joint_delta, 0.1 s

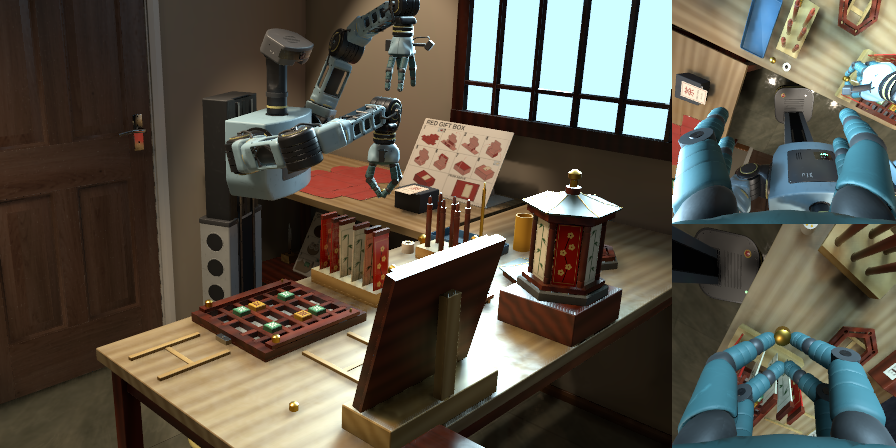R joints 105 37 -84 106 105 -101 61, 423 -103 241, 0 0 -100, 98 19 0, 13, tips 19 -16 130, 19 13 130, -19 6 131, -19 -6 131. L joints 164 11 -134 64 -20 111 -54, 395 117 503, 0 0 -100, 0 -100 0, 112, tips 19 66 131, 19 -66 131, -19 -66 131, -19 66 131. Torso joints 667. Base. Camera 1016 -1957 765, -35 89 -30, 93 37 2

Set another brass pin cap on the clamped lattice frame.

R500500500499500500499487t500507498i500488495m500487494r500513494 L499499500499499500499500 B473463539
